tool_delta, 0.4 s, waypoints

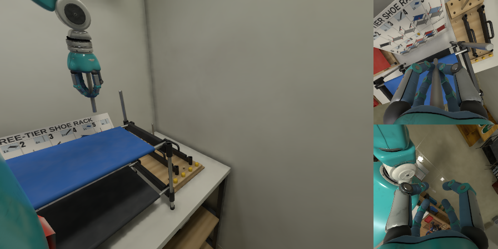R 117 -272 -416, 13 98 -14, -68 -1 -73, 40, tips 0 -27 123, 27 0 123, 0 27 123, -27 0 123. L -322 88 475, -14 98 15, 39 -9 91, 6, tips 0 11 123, 11 0 122, 0 -8 122, -9 0 122. Base. Head 43 23. Camera 499, 0 39 92, 100 0 0

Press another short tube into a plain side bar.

R500500500500500500501i500500500m500500500r500500500 L340512484489491545494t501475481i469502474m503522484r524503482 B500500500 E499500
